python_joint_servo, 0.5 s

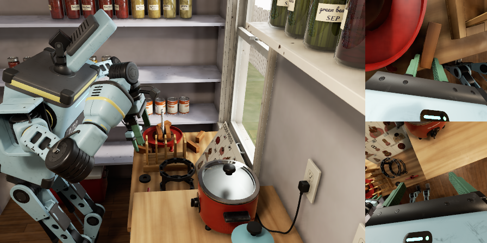R joints 115 47 -57 115 -86 115 -113, 443 -234 490, 26 0 -97, 0 -100 0, 110. L joints 85 83 -122 125 -150 39 53, 276 382 31, 24 -8 -97, -33 -94 0, 33. Torso joints 455. Base. Camera 638 -1146 1004, -6 89 -46, 100 8 1
right.servo_j([2.006, 0.815, -1.003, 2.004, -1.506, 2.015, -1.976])
right.gripper.move(0.110)
left.servo_j([1.489, 1.445, -2.132, 2.190, -2.621, 0.689, 0.924])
left.gripper.move(0.033)
torso.move(0.455)
base.move(0.000, 0.000, 0.000)

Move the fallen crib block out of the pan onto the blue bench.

right.servo_j([2.006, 0.816, -1.002, 2.005, -1.505, 2.015, -1.975])
left.servo_j([1.525, 1.503, -2.105, 2.250, -2.544, 0.735, 0.843])
left.gripper.move(0.044)
